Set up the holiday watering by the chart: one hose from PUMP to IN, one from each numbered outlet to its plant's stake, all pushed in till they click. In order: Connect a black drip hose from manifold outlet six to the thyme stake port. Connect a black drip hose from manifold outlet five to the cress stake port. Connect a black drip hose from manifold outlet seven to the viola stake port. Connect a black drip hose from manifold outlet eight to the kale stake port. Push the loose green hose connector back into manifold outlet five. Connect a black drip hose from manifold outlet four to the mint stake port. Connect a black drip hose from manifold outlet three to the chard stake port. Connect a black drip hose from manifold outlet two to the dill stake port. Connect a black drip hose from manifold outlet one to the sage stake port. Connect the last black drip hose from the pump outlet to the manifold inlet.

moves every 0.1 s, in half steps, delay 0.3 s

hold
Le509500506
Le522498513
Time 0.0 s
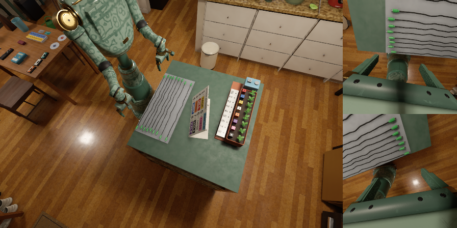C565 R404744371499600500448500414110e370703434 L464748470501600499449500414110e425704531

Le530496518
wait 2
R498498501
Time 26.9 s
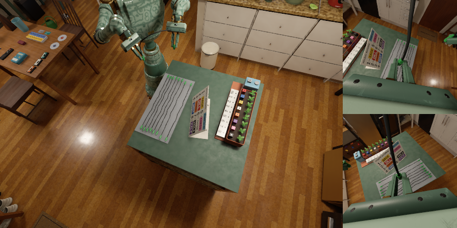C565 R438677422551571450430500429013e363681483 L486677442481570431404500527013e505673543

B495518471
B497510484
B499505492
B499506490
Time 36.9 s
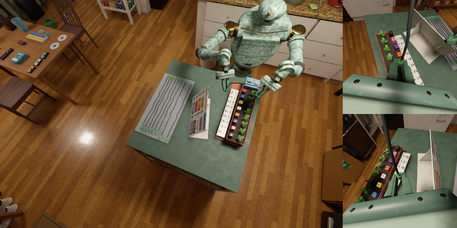C565 R569736398509571430401501488012e538739489 L620737384443571458441500580013e700742439

hold
hold
hold
hold
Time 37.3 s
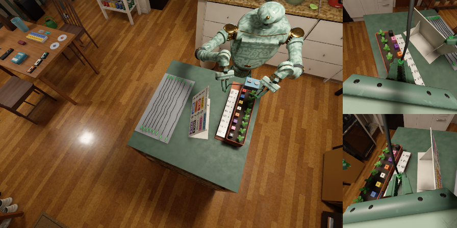C565 R569738399509571430401501488012e536741489 L620738384443570457441500580013e701744438

hold
hold
R508512497498500501500 L492500506
R514530492 L481498511
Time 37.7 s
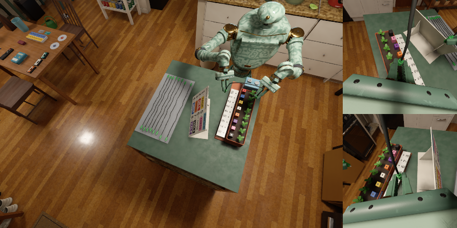C565 R569738399509571430401501488012e536741489 L620739384443570458441500580013e701744438

R525552484 L466496518502498499500
R531570478 L460496520
R530576466 L466498518
R526576454498498501500 L479498513
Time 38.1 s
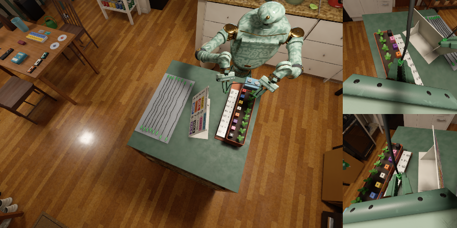C565 R571742397509571430401500488012e537743489 L617739386443570458441500580013e699744438

R519572444 L490498507
R511566437
R509564434
R507566432497502500500
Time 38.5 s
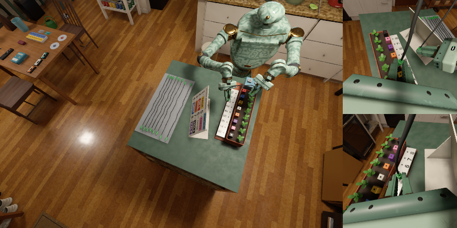C565 R577759389509571430401500487012e541751485 L611738389443571458440500580013e694742439

R506564434
R507560438
R507552445
R504542455
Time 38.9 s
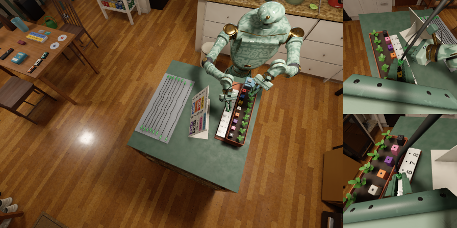C565 R579771376509571430401500487013e551757479 L611738389443571458440500580013e694742439

R503526470
R501514484
R500504493
R500502497
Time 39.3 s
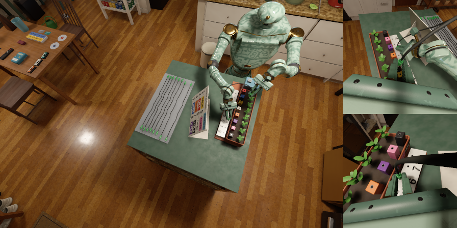C565 R580784364509571430401500487013e561759473 L611738389443571458440500580013e694742439

hold
R500500500
hold
hold
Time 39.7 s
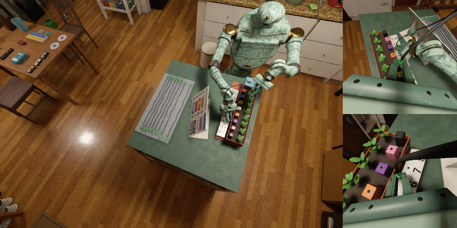C565 R580786362509570430401500488013e564759471 L611738389443571458440500580013e694742439

hold
hold
R503496500 L501498502
hold
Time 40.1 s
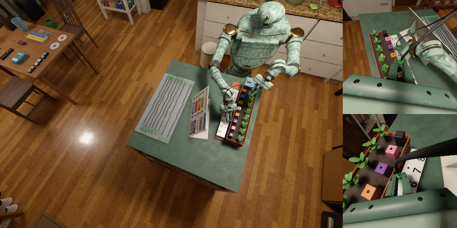C565 R580786362509571430401500488013e564759471 L611738389443571458440500580013e694742439

hold
R501496502
R498500504
R495502506 L501498502
R493506508
R495506506
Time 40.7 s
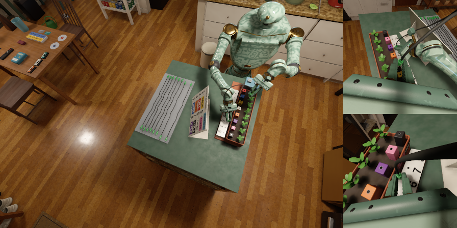C565 R580786362509571430401500488013e564759471 L611738389443571458440500580013e694742439

R496506505
R500506503
R500508503
R501510502
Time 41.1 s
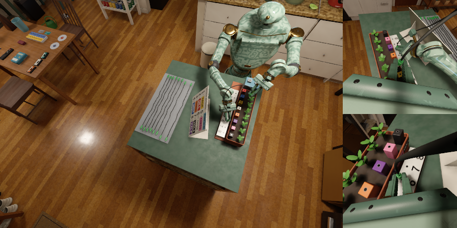C565 R579787363509571430401500488013e562760472 L611738389443571458440500580013e694742439

R500510500
R500510500
R502512503
R502514503
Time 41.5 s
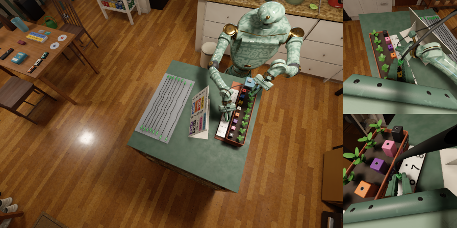C565 R579789363509571430401500488013e562761473 L611738389443571458440500580013e694742439

R502518503
R502522503
R502524503
R502528503
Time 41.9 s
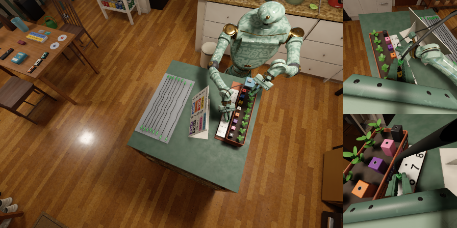C565 R579790363508569429401499488013e562761473 L611738389443571458440500580013e694742439

R502530503
R502530503
R502532503
R502536503
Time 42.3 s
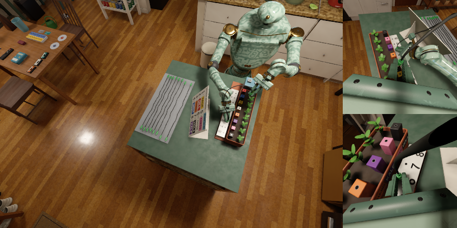C565 R579792363508569428401499488013e562763474 L611738389443571458440500580013e694742439

R502502499503500500500
R502502499506500501500
hold
hold
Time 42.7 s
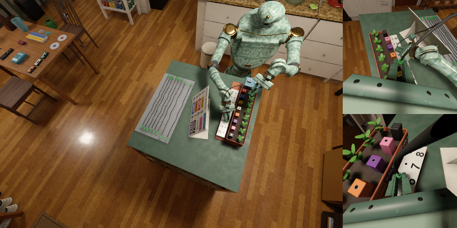C565 R579792363508568427401499488013e562763474 L611738389443571458440500580013e694742439

hold
hold
R500500500
hold
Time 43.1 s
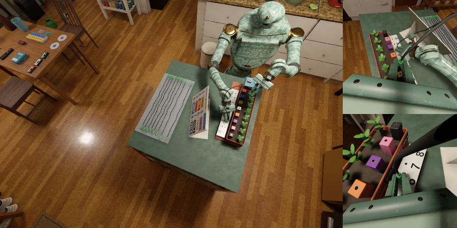C565 R579792363508570429401499488013e563762473 L611738389443571458440500580013e694742439

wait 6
R500498500500500500510
hold
hold
hold
hold
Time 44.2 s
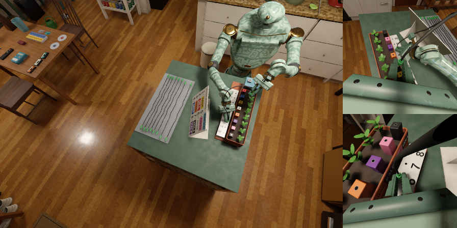C565 R579792363508570429401499488023e562762473 L611738389443571458440500580013e694742439

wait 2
R502496506
R503490510503500500500
R500480517
R498466524
R496454535
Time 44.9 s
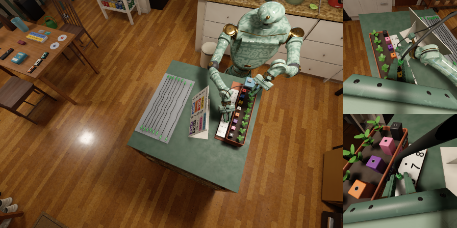C565 R579791363508570429401499488023e562762473 L611738389443571458440500580013e694742439

R496444545
R493438555502498499500
R493434562 L501502502
R493430565 L497512500
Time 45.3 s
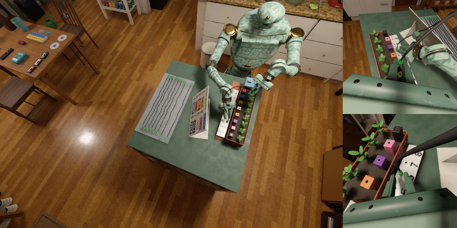C565 R579785368508570429401499488023e558762476 L611738389443571458440500580013e694742439

R493430565 L492528496
R492432563 L486554491
R493432562 L481576487
R494428556 L481588487
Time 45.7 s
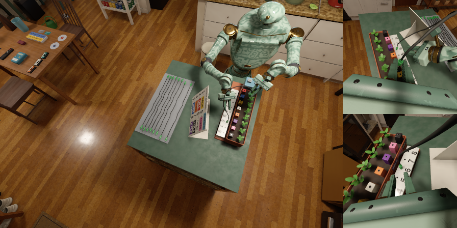C565 R577771380509570429401500488023e548759482 L611739389443571458440500580013e694743439

R495424551 L482588489
R495422541 L485578489
R495422531 L487564492
R498438521 L492542496
